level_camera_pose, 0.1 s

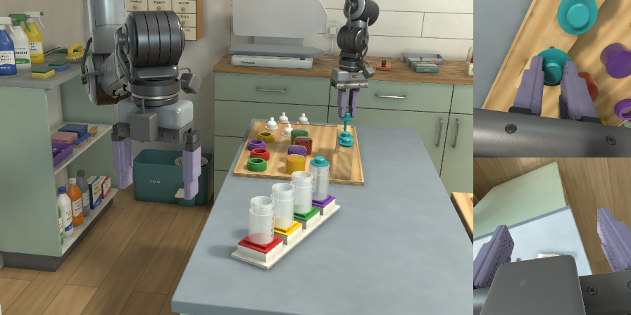R -108 324 764, 0 100 0, -95 0 32, 94. L 326 440 1595, 0 100 0, -98 1 -21, 22. Base. Camera 605, 1 35 94, 100 -2 0
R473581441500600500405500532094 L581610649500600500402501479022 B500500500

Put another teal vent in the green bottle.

L581597648500600500402500479016
